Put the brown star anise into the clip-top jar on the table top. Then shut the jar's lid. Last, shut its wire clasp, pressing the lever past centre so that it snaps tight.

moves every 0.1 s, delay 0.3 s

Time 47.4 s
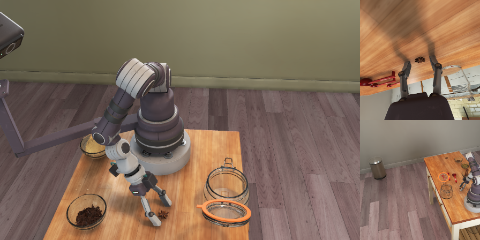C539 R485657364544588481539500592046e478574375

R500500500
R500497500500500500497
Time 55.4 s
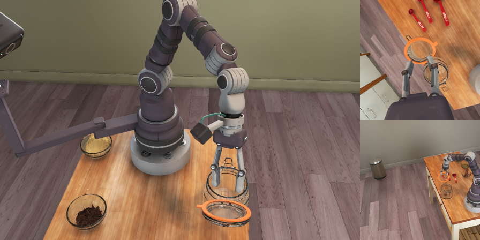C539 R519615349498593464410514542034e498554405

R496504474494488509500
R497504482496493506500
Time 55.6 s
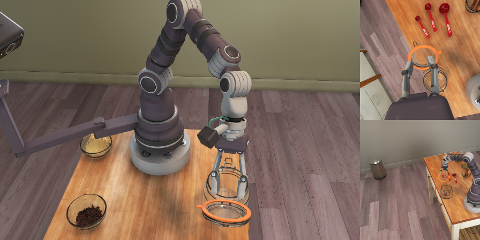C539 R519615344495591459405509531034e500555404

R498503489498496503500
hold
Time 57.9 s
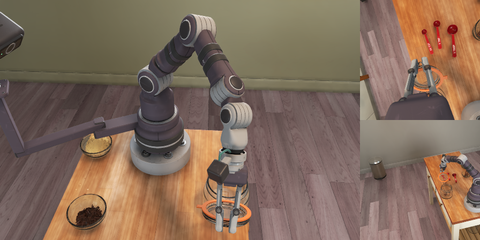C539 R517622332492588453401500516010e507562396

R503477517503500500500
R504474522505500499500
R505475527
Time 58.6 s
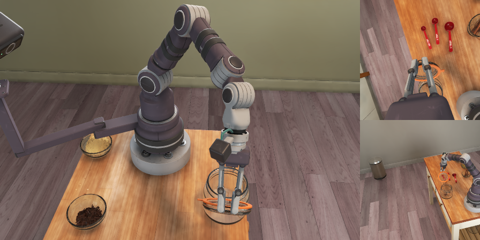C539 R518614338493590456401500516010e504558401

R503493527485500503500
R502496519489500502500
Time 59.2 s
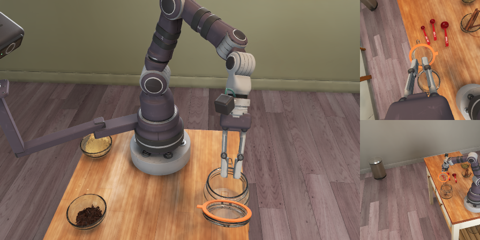C539 R521608352491582443401500517010e497553412

hold
hold
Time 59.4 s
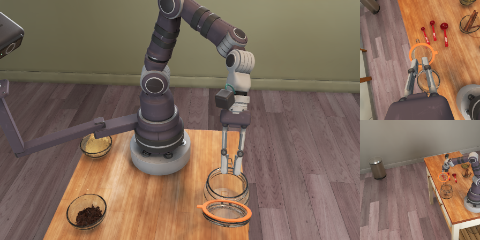C539 R521608353490580441401500517010e496553412

R498503492502500499520
R497506483504500499500e505503489
R495512471507500499500
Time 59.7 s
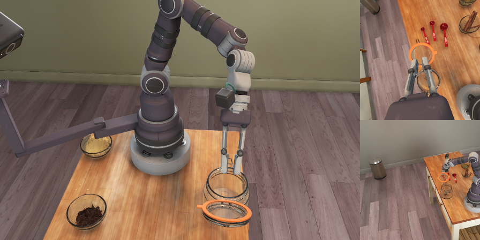C539 R521608353490580441401500517010e496553412

R494516462509500498500
R493520458509500498500
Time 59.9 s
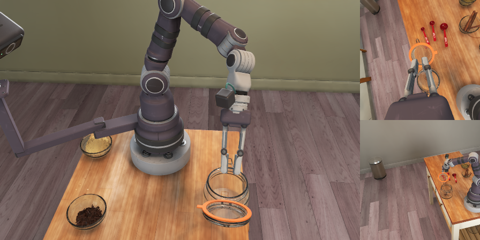C539 R521608353490580441401500517010e497553412

R493522459508500498500
R494523466506499499500
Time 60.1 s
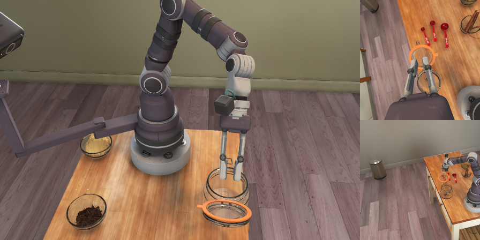C539 R520609349490582444401500517015e498553410

R495522475
R497519483
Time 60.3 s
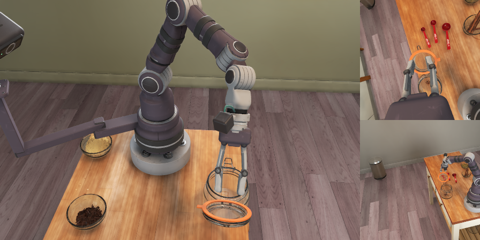C539 R519612343491585448402500517030e501555406

R498515489501500500500
R499510493
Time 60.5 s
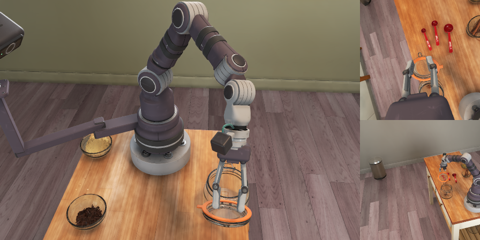C539 R518616337491587451402500517030e504558401

R499507496
hold
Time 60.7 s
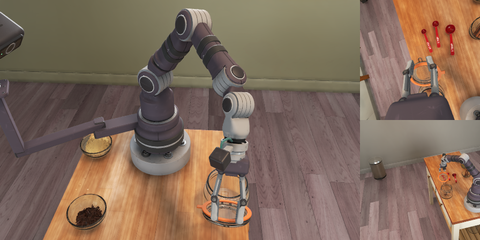C539 R517619334492588452401500517030e505560397

hold
hold
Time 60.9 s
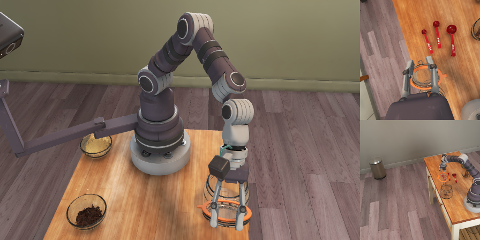C539 R517621332492588453401500517030e506561396

hold
R500500500500500500479
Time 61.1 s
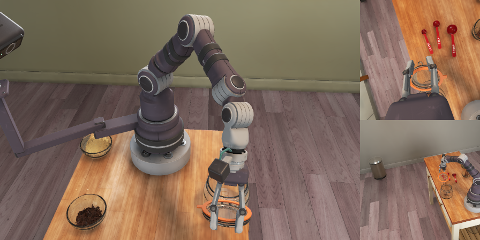C539 R517622332492588453401500517030e506561395

hold
hold
hold
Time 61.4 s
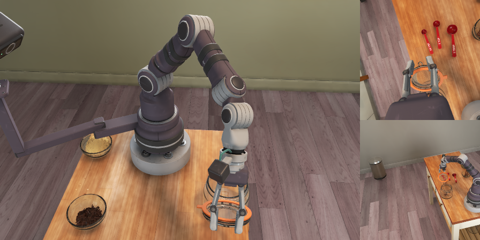C539 R517622332492588453401500517030e506561395

hold
hold
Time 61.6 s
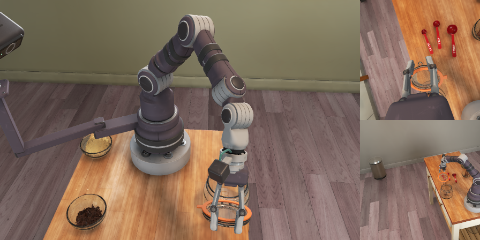C539 R517622332492588453401500517027e506561395

hold
hold
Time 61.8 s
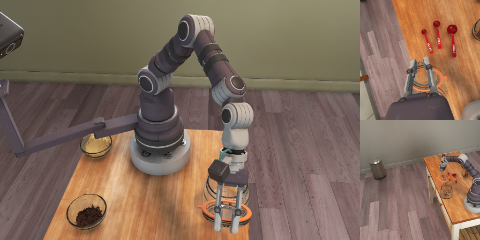C539 R517622332492588453401500517011e506561395

R501492505501500499500
R502483510502500499500
R503476517503500499500
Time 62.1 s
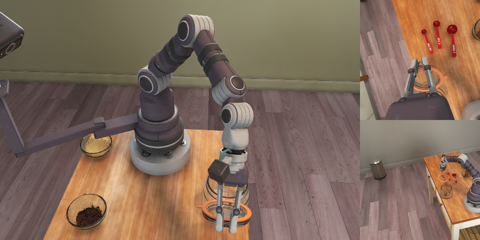C539 R517622332492588453401500517010e506561395

R504474523505500499500
R504475527
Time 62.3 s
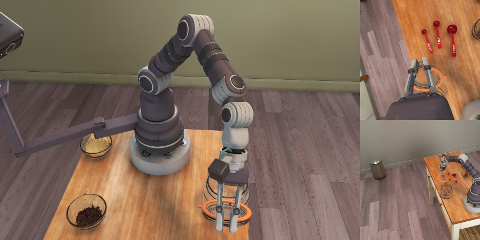C539 R517621332492588453401500517010e506561396

R505477530
R506481533496500501500
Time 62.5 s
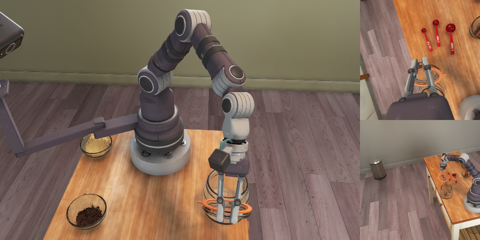C539 R518617335492589454401500517010e504560397

R506485534489500502500
R506490531485500503500
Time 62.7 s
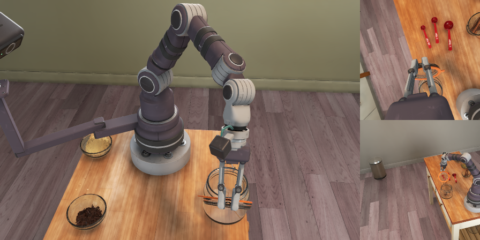C539 R518613339493590457401500517010e503558400

R504494527485500503500
R503497519489500502500
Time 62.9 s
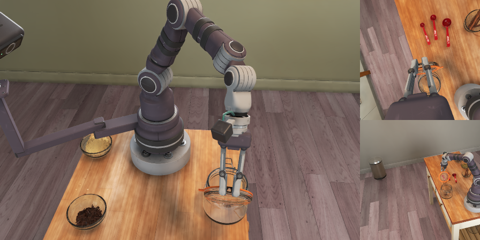C539 R519610344493589455401500517010e501556404

R501498512493500501500
hold
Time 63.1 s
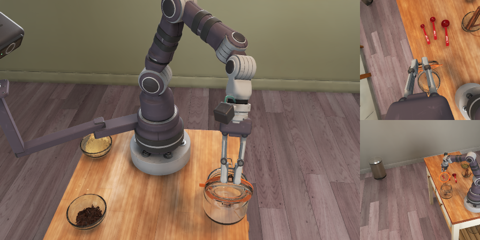C539 R520608349491585448401500517010e498554408

R500500502
hold
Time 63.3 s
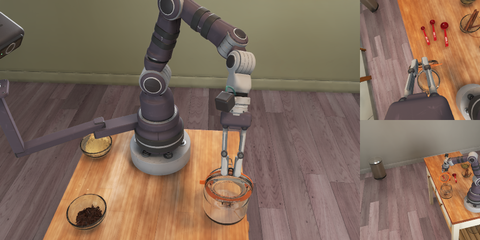C539 R521608352490581443401500517010e496553411

hold
R500500500500500500506
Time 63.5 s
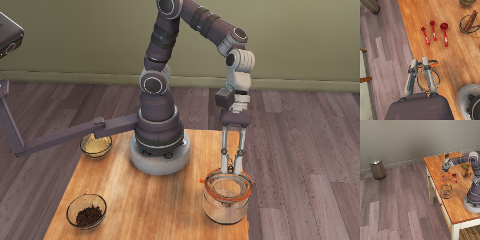C539 R521608353490580441401500517010e496553411

hold
hold
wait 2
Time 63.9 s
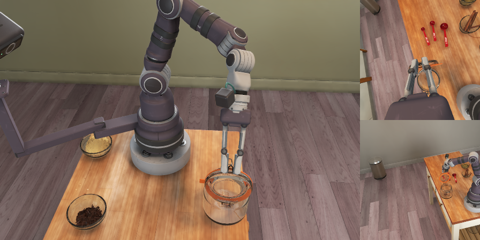C539 R521608353490580441401500517010e496553411

hold
R500500500501500500500
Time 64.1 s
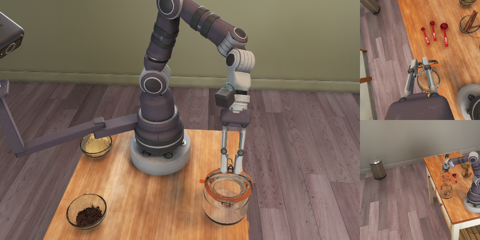C539 R521608353490580441401500517014e496553411

R500500501505500499500
R501500503510500499500
R501500504514500498500
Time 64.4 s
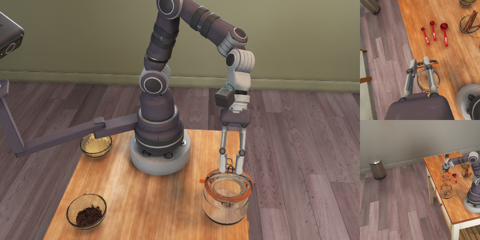C539 R521608353490580441401500517016e496553411

R501500505515499498500
R500500503511499498500
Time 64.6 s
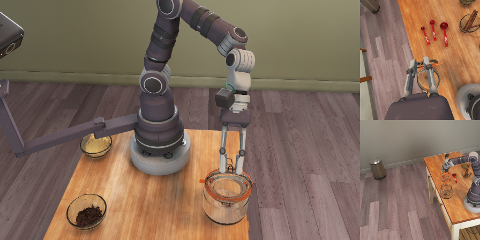C539 R521608353490581443401500517016e496553411

R500499502
R500499501503500499500
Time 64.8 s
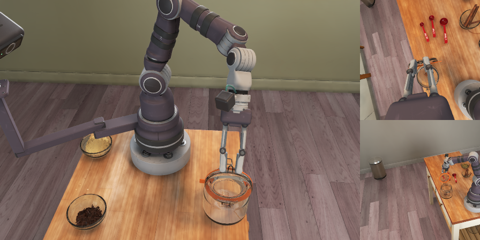C539 R521608354491586449401500517016e496553411

hold
R500500500
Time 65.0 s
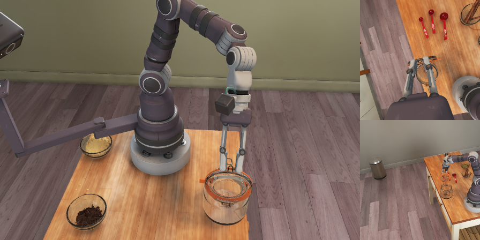C539 R521608354492589455401500516016e496553410

hold
hold
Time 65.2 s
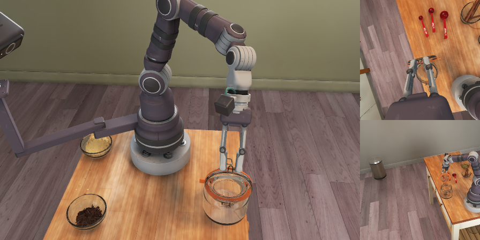C539 R521608354493589456401500516016e496553410

R500500500500500500494
hold
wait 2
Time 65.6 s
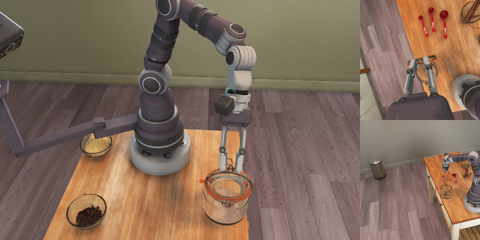C539 R521608354493590456401500516016e496553410

hold
R500500500500500500497
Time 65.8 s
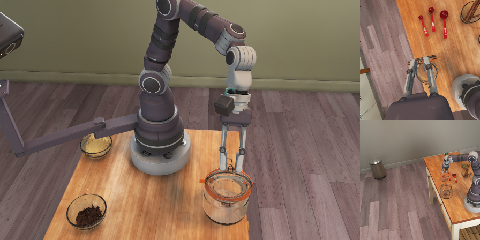C539 R521608354493590456401500516015e496553410

hold
hold
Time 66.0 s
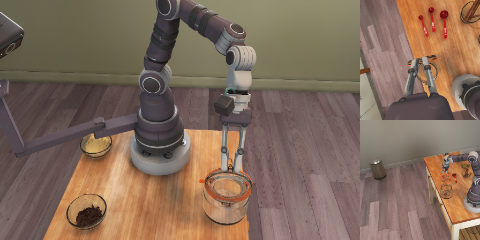C539 R521608354493590456401500516010e496553410

R500501502499500500500
R502502509494500501500
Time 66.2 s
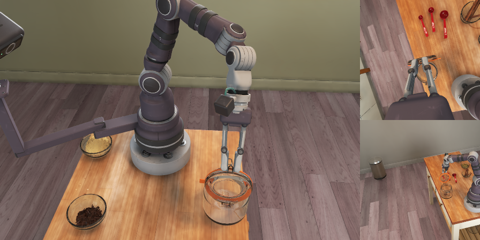C539 R521608354493590456401500516010e496553410

R503503519489500502500
R505505528487500502500
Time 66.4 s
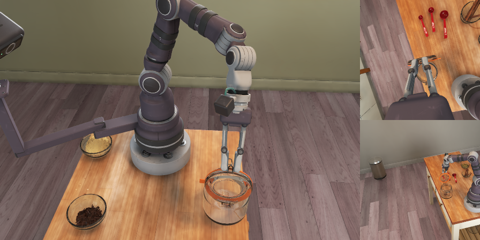C539 R521608354493590456401500516010e496553410

R506508534489500502500
R506512536495500501507
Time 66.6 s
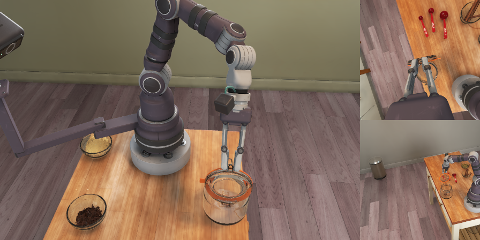C539 R521608356492588453401500517010e495552410

R506516537501500500500
R505520536507500499500
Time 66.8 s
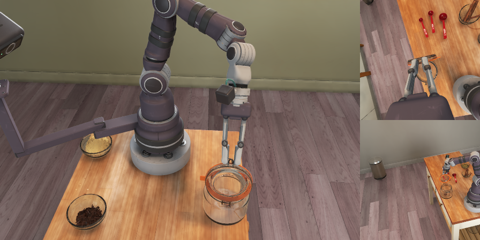C539 R522608360491584447401500517010e494552412

R505523534510500499500
R504527531511500499500e502501497
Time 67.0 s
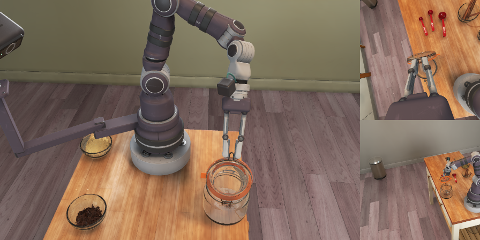C539 R523610366491583444401500517010e493552413

R504531528510500499500
R504534523508500498500
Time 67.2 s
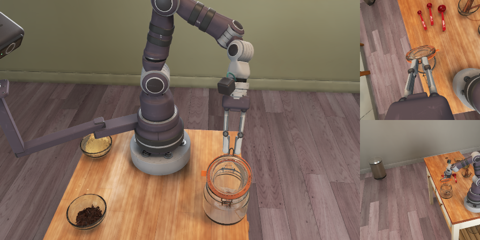C539 R524613371491584447401500517010e492552414

R503536520
R502534515504500499500
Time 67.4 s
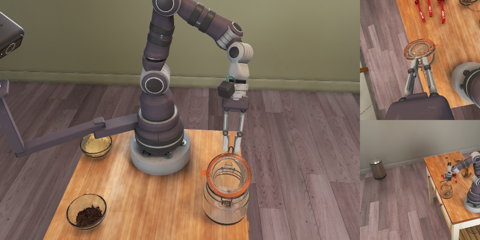C539 R525617376491587451401500517010e493552414

R501530511
R501525507
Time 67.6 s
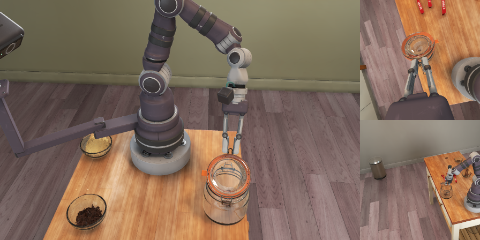C539 R525622379492589455401500517010e494552413

R500521505
R500515503
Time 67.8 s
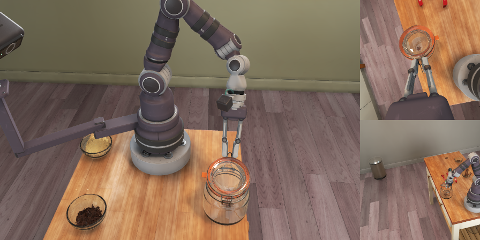C539 R526627382493590456401500517010e496553413

R500510502
hold
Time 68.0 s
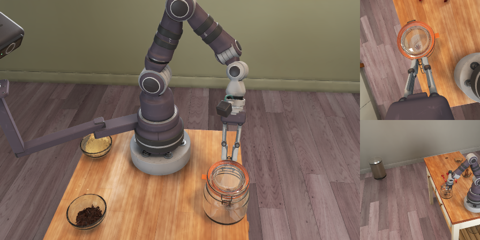C539 R526631382493590456401500517010e499553412

hold
hold
